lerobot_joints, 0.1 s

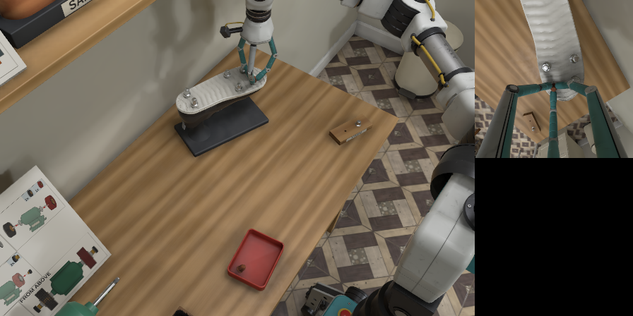R joints 99 41 -83 74 -90 101 -82, 632 -215 185, 0 0 -100, 42 -91 0, 9, tips 0 -11 199, 9 5 200, -10 5 199. Torso joints 296. Base. Camera 113 537 1071, 35 -47 -81, -78 -63 3
{"j1.pos": 99.1, "j2.pos": 40.8, "j3.pos": -82.6, "j4.pos": 73.9, "j5.pos": -90.0, "j6.pos": 101.0, "j7.pos": -81.7, "grip.pos": 5, "thumb_x.pos": 0.0, "thumb_y.pos": -10.8, "thumb_z.pos": 198.9, "index_x.pos": 8.7, "index_y.pos": 5.0, "index_z.pos": 199.7, "middle_x.pos": -10.4, "middle_y.pos": 4.6, "middle_z.pos": 199.1, "t1.pos": 296.1, "forward.pos": 0.0, "left.pos": 0.0, "turn_left.pos": 0.0}

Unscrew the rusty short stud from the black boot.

{"j1.pos": 99.0, "j2.pos": 40.9, "j3.pos": -82.7, "j4.pos": 73.9, "j5.pos": -90.0, "j6.pos": 100.8, "j7.pos": -115.0, "grip.pos": 0, "thumb_x.pos": 0.0, "thumb_y.pos": -3.0, "thumb_z.pos": 196.4, "index_x.pos": -3.7, "index_y.pos": -2.4, "index_z.pos": 194.7, "middle_x.pos": 3.0, "middle_y.pos": -0.7, "middle_z.pos": 194.2, "t1.pos": 296.3, "forward.pos": 0.0, "left.pos": -0.1, "turn_left.pos": 0.0}
